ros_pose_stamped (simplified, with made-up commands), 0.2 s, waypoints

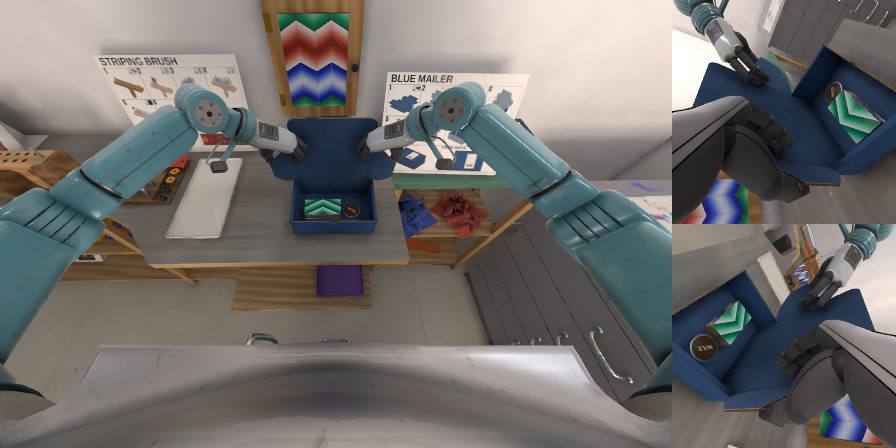R 566 -104 189, 41 0 -91, 8 100 4, 43, tips 13 13 124, 21 70 126, 5 71 125. L 563 125 188, 41 1 -91, -11 99 -4, 43, tips 13 -13 124, 21 -70 126, 4 -72 126. Base. Head 0 57. Camera 114 0 583, 54 0 -84, 0 -100 0
right_pose: {position: {x: 0.5658, y: -0.1038, z: 0.1889}, orientation: {x: 0.042, y: 0.977, z: 0.011, w: 0.208}}
right_gripper: {position: 0.0432}
right_thumb: {thumb_x: 0.0125, thumb_y: 0.0127, thumb_z: 0.1243}
right_index: {index_x: 0.0215, index_y: 0.0705, index_z: 0.1256}
right_middle: {middle_x: 0.0048, middle_y: 0.0714, middle_z: 0.1254}
left_pose: {position: {x: 0.5625, y: 0.1250, z: 0.1883}, orientation: {x: -0.060, y: 0.976, z: -0.008, w: 0.208}}
left_gripper: {position: 0.0431}
left_thumb: {thumb_x: 0.0130, thumb_y: -0.0125, thumb_z: 0.1244}
left_index: {index_x: 0.0210, index_y: -0.0696, index_z: 0.1257}
left_middle: {middle_x: 0.0042, middle_y: -0.0716, middle_z: 0.1256}
base: {forward: 0.0000, left: 0.0000, turn_left: 0.000}
head: {pan: 0.002, tilt: 0.999}

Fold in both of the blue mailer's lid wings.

right_pose: {position: {x: 0.5624, y: -0.0941, z: 0.1906}, orientation: {x: 0.137, y: 0.968, z: 0.032, w: 0.206}}
right_gripper: {position: 0.0383}
right_thumb: {thumb_x: 0.0148, thumb_y: 0.0129, thumb_z: 0.1245}
right_index: {index_x: 0.0215, index_y: 0.0646, index_z: 0.1256}
right_middle: {middle_x: 0.0038, middle_y: 0.0663, middle_z: 0.1254}
left_pose: {position: {x: 0.5590, y: 0.1157, z: 0.1898}, orientation: {x: -0.154, y: 0.966, z: -0.030, w: 0.206}}
left_gripper: {position: 0.0376}
left_thumb: {thumb_x: 0.0149, thumb_y: -0.0127, thumb_z: 0.1245}
left_index: {index_x: 0.0210, index_y: -0.0636, index_z: 0.1257}
left_middle: {middle_x: 0.0043, middle_y: -0.0654, middle_z: 0.1256}
head: {pan: 0.003, tilt: 0.998}
